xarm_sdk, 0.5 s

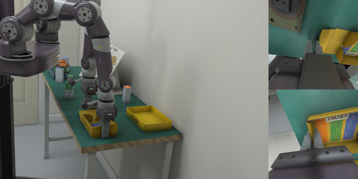R 437 -227 815, 2 0 -100, -46 89 -1, 10. L 321 -2 837, 1 0 -100, 46 -89 1, 13. Base. Camera 539 -1290 1367, 0 95 -31, 99 3 10
right.set_servo_cartesian([437.3, -227.1, 815.2, -179.2, 1.1, -152.5])
right.set_gripper_position(94)
left.set_servo_cartesian([321.5, -1.9, 837.1, 179.6, -0.3, 27.1])
left.set_gripper_position(120)
base.move(0.0, 0.0, 0.0)

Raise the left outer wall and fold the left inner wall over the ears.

right.set_servo_cartesian([437.5, -226.5, 811.2, -179.2, 1.1, -152.5])
right.set_gripper_position(73)
left.set_servo_cartesian([317.0, 7.3, 812.5, 179.6, -0.5, 27.0])
base.move(0.0, 0.1, 0.0)
